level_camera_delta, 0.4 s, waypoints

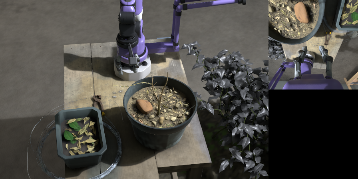R -13 990 1113, 1 100 0, -97 1 -24, 44. Camera 1200, 1 70 72, 100 -1 0

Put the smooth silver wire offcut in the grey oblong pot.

R462651539507476504474
